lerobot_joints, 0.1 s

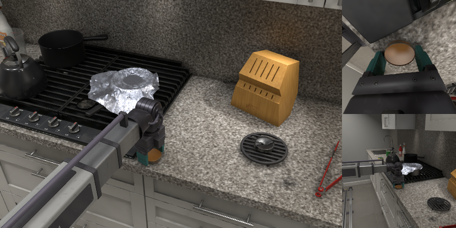R joints 6 86 86 0 -90 -80, 619 -57 12, 0 0 -100, 96 -27 0, 72. Torso joints 643. Base. Camera -207 -477 871, 74 31 -60, 38 -93 -1
{"j1.pos": 5.7, "j2.pos": 86.0, "j3.pos": 86.0, "j4.pos": 0.1, "j5.pos": -90.0, "j6.pos": -80.3, "grip.pos": 76, "t1.pos": 643.1, "forward.pos": 0.0, "left.pos": 0.0, "turn_left.pos": 0.0}

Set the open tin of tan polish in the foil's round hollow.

{"j1.pos": 5.7, "j2.pos": 86.5, "j3.pos": 86.5, "j4.pos": 0.1, "j5.pos": -90.0, "j6.pos": -80.3, "grip.pos": 66, "t1.pos": 642.4, "forward.pos": 0.0, "left.pos": 0.1, "turn_left.pos": 0.0}
